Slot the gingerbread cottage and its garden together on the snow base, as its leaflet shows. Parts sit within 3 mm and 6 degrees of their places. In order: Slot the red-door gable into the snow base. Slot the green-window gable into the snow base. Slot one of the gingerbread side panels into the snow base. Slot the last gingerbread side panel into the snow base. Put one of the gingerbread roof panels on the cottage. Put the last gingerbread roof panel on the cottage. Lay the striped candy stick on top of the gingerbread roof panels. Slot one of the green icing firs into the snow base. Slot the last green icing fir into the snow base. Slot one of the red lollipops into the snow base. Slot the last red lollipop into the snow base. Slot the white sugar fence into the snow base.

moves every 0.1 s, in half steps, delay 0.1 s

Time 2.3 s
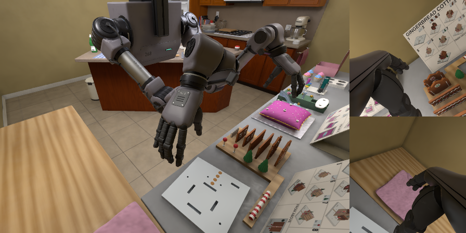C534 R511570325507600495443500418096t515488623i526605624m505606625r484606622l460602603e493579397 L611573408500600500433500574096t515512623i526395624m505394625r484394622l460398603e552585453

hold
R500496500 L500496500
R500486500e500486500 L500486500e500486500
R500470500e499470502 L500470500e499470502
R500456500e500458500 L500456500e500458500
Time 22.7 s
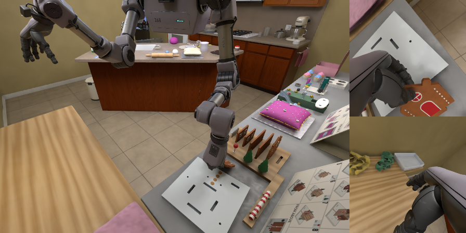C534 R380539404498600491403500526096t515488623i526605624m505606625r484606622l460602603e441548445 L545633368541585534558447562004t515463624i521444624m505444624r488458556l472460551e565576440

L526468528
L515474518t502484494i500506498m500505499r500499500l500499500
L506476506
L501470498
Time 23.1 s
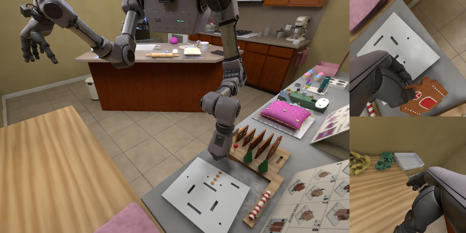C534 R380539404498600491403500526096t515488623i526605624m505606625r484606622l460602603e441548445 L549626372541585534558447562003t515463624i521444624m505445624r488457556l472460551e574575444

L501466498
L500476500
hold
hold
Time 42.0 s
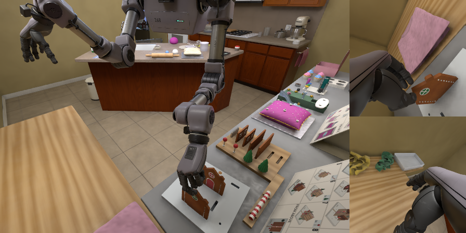C534 R380539404498600491403500526096t515488623i526605624m505606625r484606622l460602603e441548445 L519615328531590469568502574017t515469624i522437625m505437625r489460566l473462559e547576435

L559476555501464503500t500500501i500501500m500501500
L566492563501462503500
L567500569500462504500t500501501
L567506573501462503500
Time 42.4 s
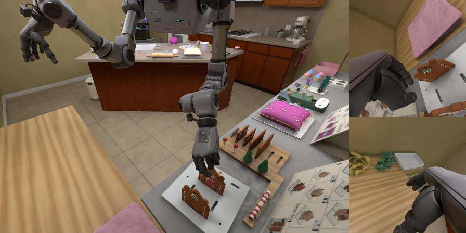C534 R380539404498600491403500526096t515488623i526605624m505606625r484606622l460602603e441548445 L531609339536591478547503588015t515468625i522438625m505438625r489460566l473462559e554578445

L569510579501462503500
L566512580501464503500
L567514582501464503500
L562516582501466503500
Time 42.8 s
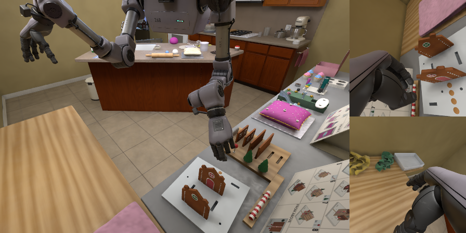C534 R380539404498600491403500526096t515488623i526605624m505606625r484606622l460602603e441548445 L546611356537592488520504598015t515468625i522438625m505438625r489460566l473462559e564578460

L561518584503468504500
L562520587503466504500
L560518586502466501500
L559518587501466503500
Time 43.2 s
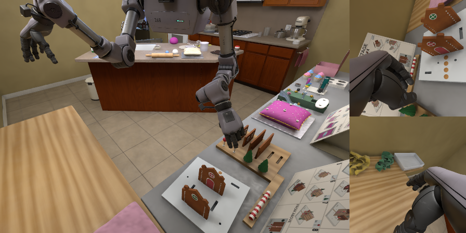C534 R380539404498600491403500526096t515488623i526605624m505606625r484606622l460602603e441548445 L560615375536593498495504600015t515468625i522438625m505438625r489460566l473462559e575573474

L558518589501466503500
L558518585501464503500
L558520585503462504500
L559518580503464504500
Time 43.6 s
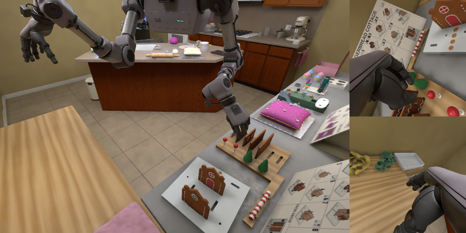C534 R380539404498600491403500526096t515488623i526605624m505606625r484606622l460602603e441548445 L573618394533594508469503595015t515468625i522438625m505438625r489460566l473462559e584566488

L555518574501464503500
L554518568501464503500
L548518558501466503500
L532520538502476501500
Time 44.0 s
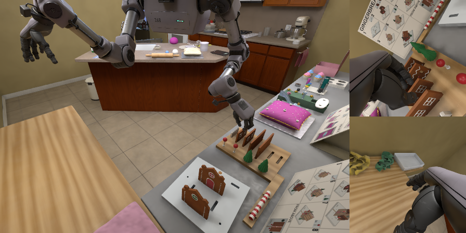C534 R380539404498600491403500526096t515488623i526605624m505606625r484606622l460602603e441548445 L585623411527595516444501583015t515468625i522438625m505438625r489460566l473462559e593556495

L518522521502484501500
L507514508
hold
hold
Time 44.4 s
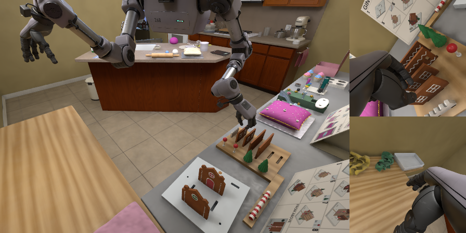C534 R380539404498600491403500526096t515488623i526605624m505606625r484606622l460602603e441548445 L590626417523595520434500575015t515468625i522438625m505438625r489460566l473462559e596554496

hold
L497512501500498500500
L497522501
L497526501
L501526498
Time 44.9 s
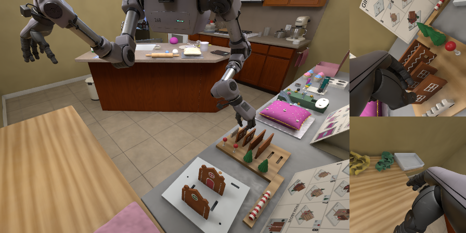C534 R380539404498600491403500526096t515488623i526605624m505606625r484606622l460602603e442548445 L589629417523595521433500574015t515468625i522438625m505438625r489460566l473462559e594555496

L500522500
L500518500
hold
hold
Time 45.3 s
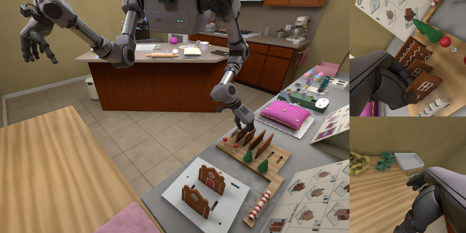C534 R380539404498600491403500526096t515488623i526605624m505606625r484606622l460602603e442548445 L589634417523595521433500574015t515468625i522438625m505438625r489460566l473462559e592557496

Lt500497500i500502500m500502500
Lt500494500i500505500m500505500
Lm500505500
Lt500494500i499506500m500505500
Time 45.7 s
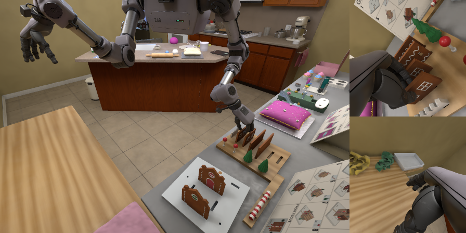C534 R380539404498600491403500526096t515488623i526605624m505606625r484606622l460602603e442548445 L590634417523595520433500574011t515466625i522440625m505440626r489460566l473462559e592557496

Li499506500m500506500
Lt500497499i500501499m500501499
Lt502484494i500506497m500506496r500500499l500500499
Lt504471487i499512494m500511493r500500497l500500497
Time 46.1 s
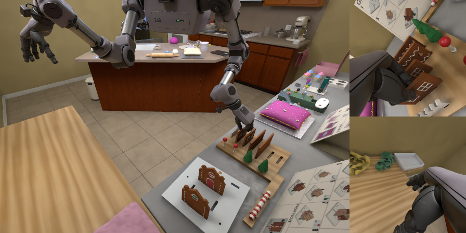C534 R380539404498600491403500526096t515488623i526605624m505606625r484606622l460602603e441548445 L590634417523595520433500574005t515464626i521444626m505444626r489460566l473462559e592557496

Lt505465482i499518492m500516491
L500492500r500500497
L500482500m500517491r500500497l500500498
L500470500i498519492l500500498
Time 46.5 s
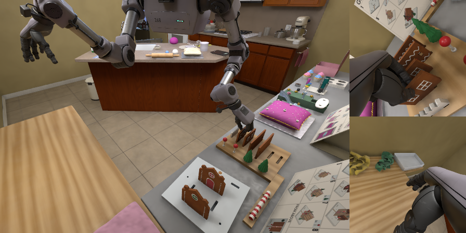C534 R380539404498600491403500526096t515488623i526605624m505606625r484606622l460602603e441548445 L589633417523595520433500574002t515460624i521443625m505444625r489460563l473462557e592557496

L500466500r500500497l500500498
L500476500r500499497l500500498
hold
Lm500516491r500499498l500499498
